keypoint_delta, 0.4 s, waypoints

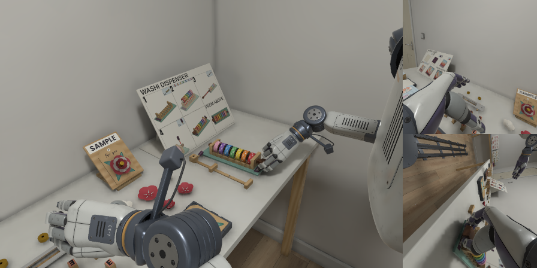R 206 565 765, -52 77 36, -58 -2 -81, 21, tips 15 27 124, 25 63 125, 6 64 125, -10 43 56, -22 42 51. L -191 343 341, -34 61 71, 94 30 18, 96, tips 15 12 123, 21 -106 124, 4 -106 125, -13 -107 122, -28 -104 102. Base. Camera 597, -2 50 87, 100 3 0

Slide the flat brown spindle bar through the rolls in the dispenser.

R495499503491500487509500512t503533487i496484494m499484493r500500500l500500500 L500500500
